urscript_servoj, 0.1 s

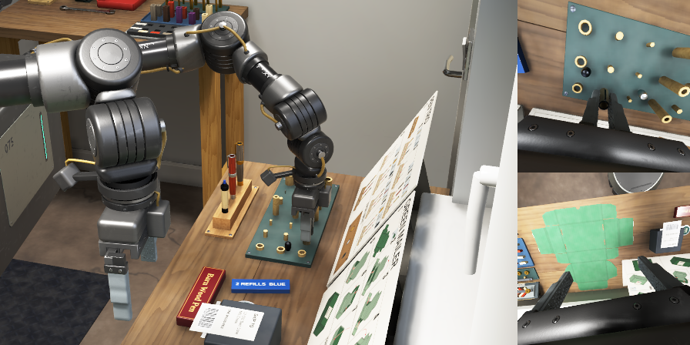R joints -20 146 30 92 -84 51 121, 458 -425 383, 0 0 -100, 0 100 0, 110. L joints 103 18 -123 73 -65 20 139, 624 223 38, 0 0 -100, 12 99 0, 15. Torso joints 672. Base. Camera 726 -1231 1022, -12 86 -50, 99 14 1
servoj([-0.3557, 2.5564, 0.5234, 1.6017, -1.4626, 0.8909, 2.1054]) # right
rq_move(0) # right
servoj([1.7908, 0.3082, -2.1475, 1.2777, -1.1333, 0.3412, 2.4338]) # left
rq_move(220) # left
set_torso([0.672])
set_base([0.000, 0.000, 0.0000])

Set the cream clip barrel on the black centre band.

servoj([1.7991, 0.3086, -2.1451, 1.2800, -1.1400, 0.3462, 2.4335]) # left
rq_move(254) # left
